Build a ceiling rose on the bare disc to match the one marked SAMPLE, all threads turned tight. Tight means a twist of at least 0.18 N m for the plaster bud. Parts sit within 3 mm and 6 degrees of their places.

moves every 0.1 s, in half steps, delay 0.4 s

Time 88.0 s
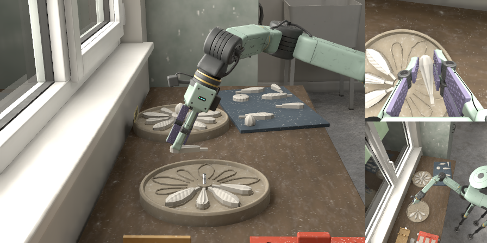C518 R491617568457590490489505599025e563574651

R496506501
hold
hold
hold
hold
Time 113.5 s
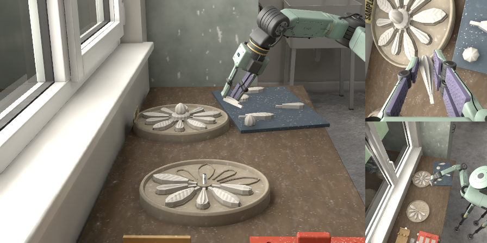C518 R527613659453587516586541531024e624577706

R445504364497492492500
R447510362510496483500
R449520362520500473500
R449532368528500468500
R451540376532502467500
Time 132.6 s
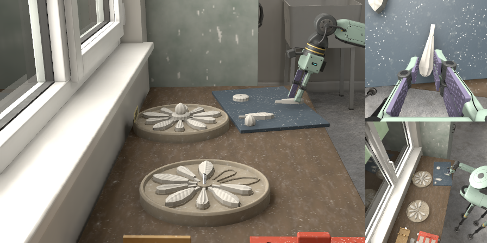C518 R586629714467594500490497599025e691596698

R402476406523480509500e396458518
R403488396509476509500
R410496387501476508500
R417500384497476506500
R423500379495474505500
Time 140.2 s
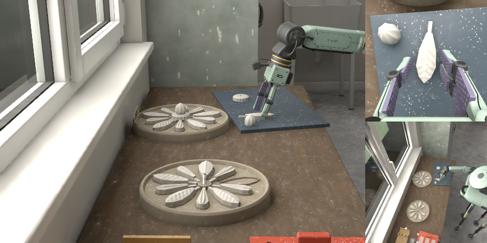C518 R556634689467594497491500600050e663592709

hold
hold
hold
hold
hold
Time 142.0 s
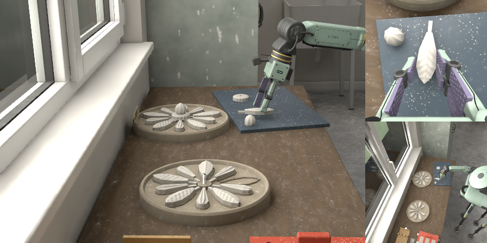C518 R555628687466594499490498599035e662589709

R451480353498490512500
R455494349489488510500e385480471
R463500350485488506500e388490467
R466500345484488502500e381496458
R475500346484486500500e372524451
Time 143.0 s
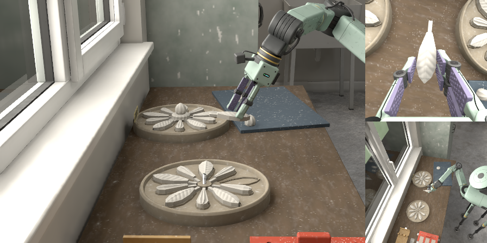C518 R531613617452588499478489597035e605566696

R510546369502492486500
R511540402503494490500
R506530441501496494500
R501518478
R499506496500498500500
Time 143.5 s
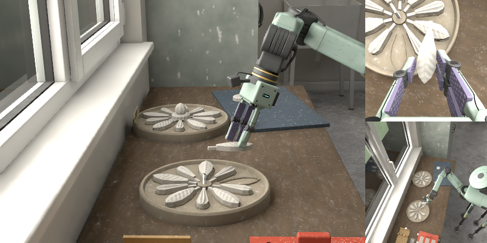C518 R529619576463592488468500595035e576566670

R498502502
hold
hold
R500510500
R500522500
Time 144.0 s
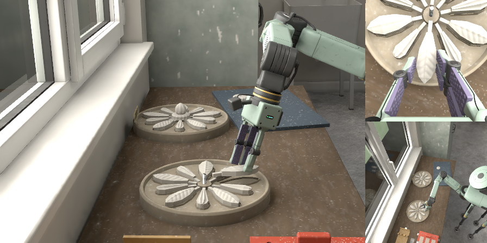C518 R531626561469594488465500594035e567568657

R500526500498500498500
R498522500
R498516502
R500510500
hold
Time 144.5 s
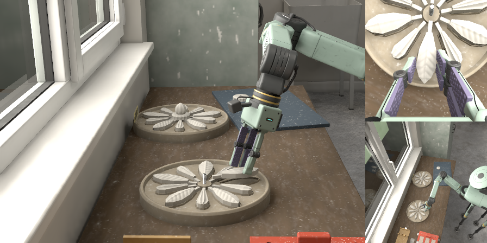C518 R531628561469594488465500594035e567569657

hold
hold
R500502500500500500510
hold
hold
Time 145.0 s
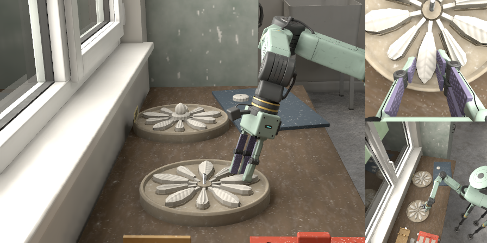C518 R530632561469594487465501594035e567571658

hold
R500492500
R500480502
R500466514498502502525
R497454535497506505500e521490535
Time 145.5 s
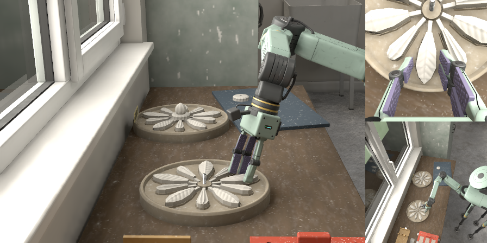C518 R530632561469594487465501594045e567571658

R495446569495510507500
R492444604493512509500
R492448630494514515500
R491456643499518518500
R491472643504518516500
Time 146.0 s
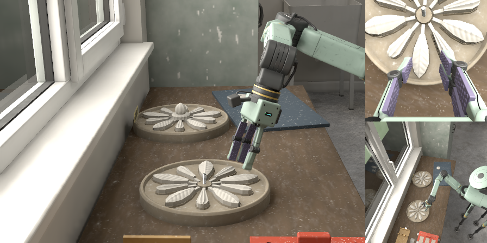C518 R530624566467593487467502594051e569569661

R493488642510518511500
R496498646511518507500
R498500648512518502500
R498500648512518498500e583516549
R500500647512518498500
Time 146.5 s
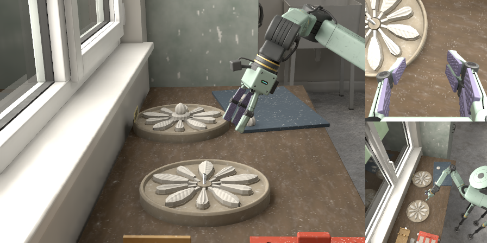C518 R528613601453588491481500598070e591567687

R502502649512520498500
R506500649512520498500
R507500651510518499500
R507500652510518499500
R510500648510518499500
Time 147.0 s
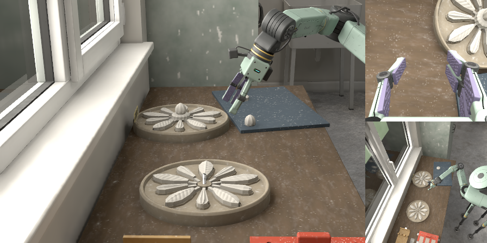C518 R529613640451587507497490599070e615571702

R512500648510518499500
R515500649507518495500
R517502651503518490500
R518510647494518483500
R520522647482516472500e488516504
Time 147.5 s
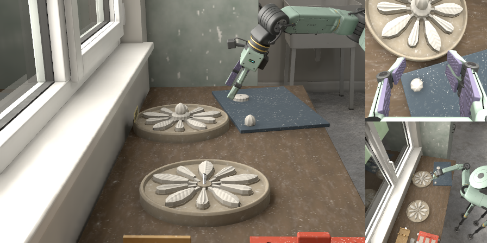C518 R532613679455587522512482598070e636574708

R522536644475516467500e462520503
R523550640471516464500
R523556626471514466500
R520552598476512471500
R513542565483510478500
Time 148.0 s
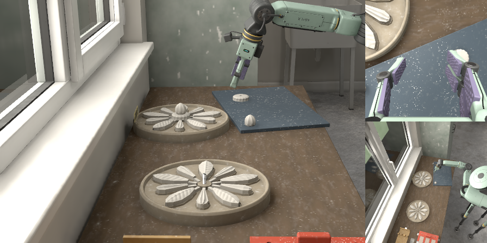C518 R537616718473594521524486596070e643577709

R504526532492506487500
R499512508
hold
hold
hold
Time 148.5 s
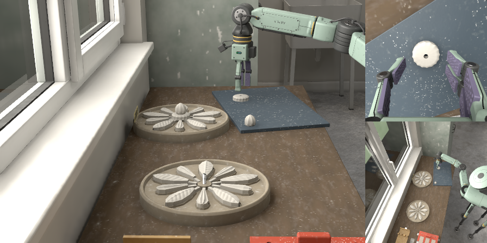C518 R542628744499600499533501594070e626582708

R498502498
R497506494
R497514494
R499520494
R500522498
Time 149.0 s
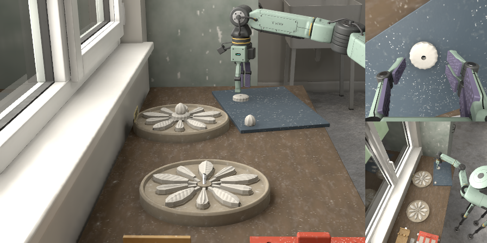C518 R542629744500600500533500594070e624582708

R500520498
R500514500
R500510500
R500506500
R500504500
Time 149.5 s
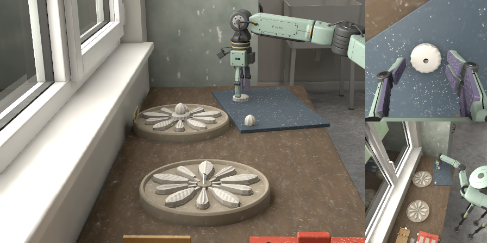C518 R542633743500600500533500594070e624584708

R500502500
R500502500500500500478
hold
R500500500
hold
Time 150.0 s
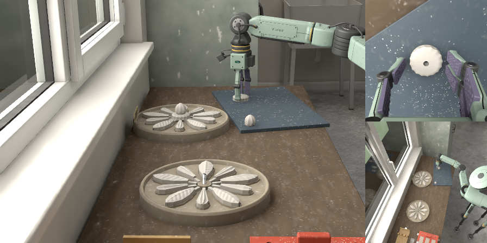C518 R542635743500600500533500594070e625585708

hold
hold
hold
R500500500500500500490
hold
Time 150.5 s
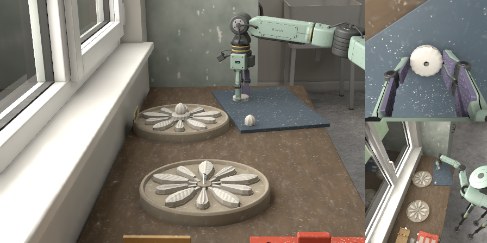C518 R542636743500600500533500594055e625585708

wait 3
R500484500
R499466494502500502500
R494446473510500511500
R488436445519500520500
R482430412528500530500
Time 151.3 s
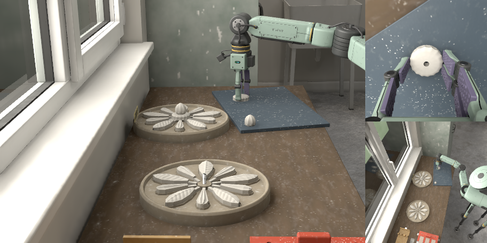C518 R542636743500600500533500594055e625585708

R476434386532500538500e573472502
R473444364528500543500e567484501
R472458358522498541500e540488498
R472476354508496531500e508492499
R469490351497496521500
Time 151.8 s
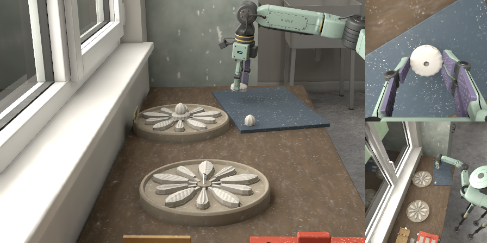C518 R540622733487598514534491594055e635578709

R469498347488496512500
R471500349485494508500
R473500350483494506500
R473500350482494504500
R473500346482496504500
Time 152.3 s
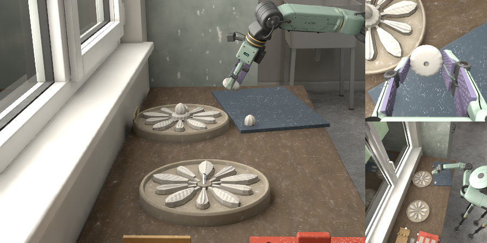C518 R532613696458586529536487592055e642574708

R473500348482496504500
R474500352482494502500
R474500352480494503500
R473500350482494502500
R473500346482494502500
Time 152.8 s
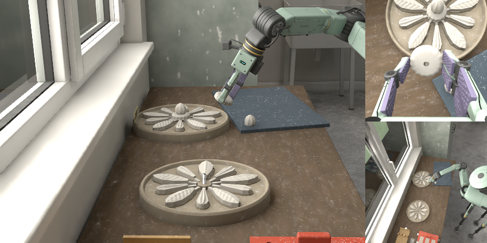C518 R524613656452587515533502594055e622572705

R473500348483496496500
R475502350484496490500e397502415
R475506350489496477500e392504394
R476514354495496464500e393504371
R476522356502498457500e398504345
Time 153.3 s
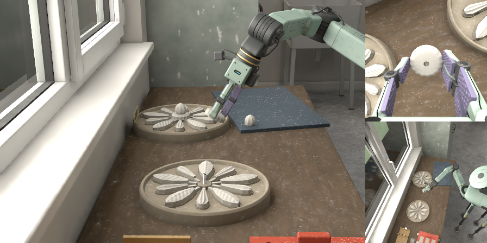C518 R517613617450587499528518594055e597569693

R478530356508500454500e407514323
R482532373512500458500
R486530399513500466500
R492522439509500479500
R496512474
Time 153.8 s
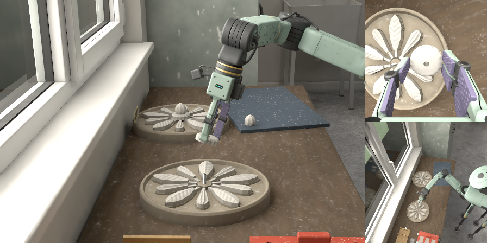C518 R510616578473596492531517594055e569569662

R497504496
hold
hold
R500504502500500498500
R500508502
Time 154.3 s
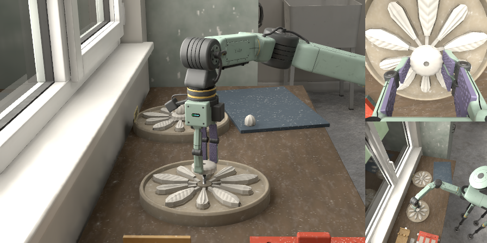C518 R507622555500600500533500594055e558574629

R500512502
R500512500
R500512500
R500514500
R500518500
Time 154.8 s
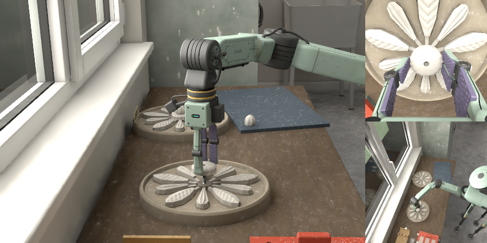C518 R507623555501600500533500594055e557574629

R500520500
R500518500
R500516500
R500512500
R500508500
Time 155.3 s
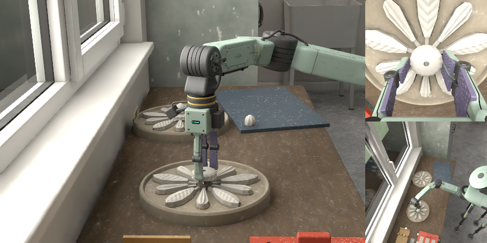C518 R507627555501600500533500594055e557576630

hold
hold
hold
R500500500500500500510
hold
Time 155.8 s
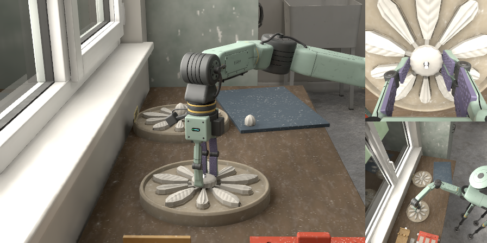C518 R507631555501600500533500594055e557578630

hold
hold
hold
hold
R500494500
R500484500500498500500
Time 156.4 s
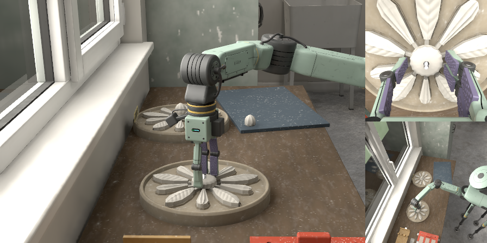C518 R507631555501600500533500594065e557578630

R504468514497490506500
R509456535494478517500
R512448569492462531482
R520446604494448545500
R528450629499442553500e579480681
R533458639510442555500e599492674
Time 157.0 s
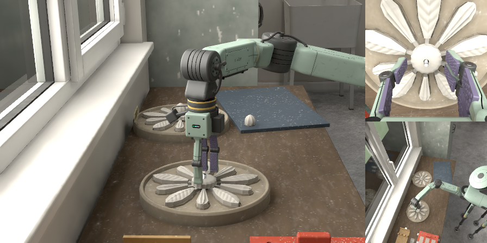C518 R507628556499600499531501595065e557576632

R536472640520444546500
R538486642533446532500
R540496642541450517500
R540500646545450506500
R542502642546450494500
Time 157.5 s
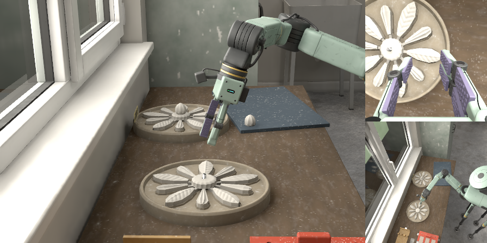C518 R513615583462592490485505599047e574570671

R544504643546448484500
R546510641541446472500
R548520641535444459500
R549530637524444452500e550528527
R551540638515440449500e544540526
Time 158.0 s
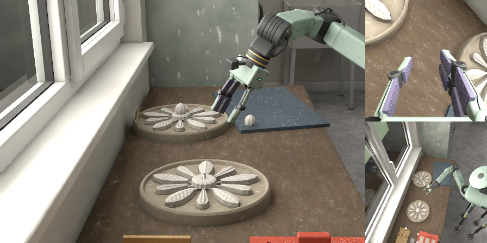C518 R524613620451587499443469576047e603570696

R545544621506442455500
R537542596499448462500
R525534563496462472500e513506504
R512520531498480486500e508482497
R503508510e503478495
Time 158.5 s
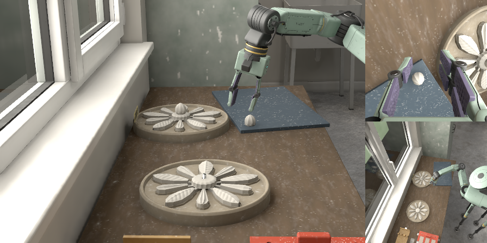C518 R538618656481598505406480527047e621576706

R500502502500500498500
R498502500500500498500
R498502500
hold
R500506502
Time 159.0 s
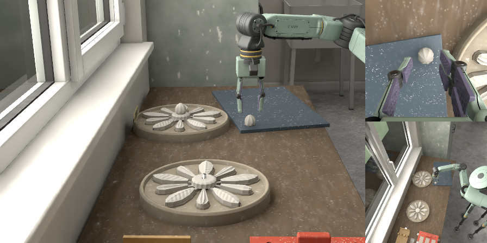C518 R544625671499600500400499499047e626577707

R500516502
R500524502
R500530502
R500530502
R500526502
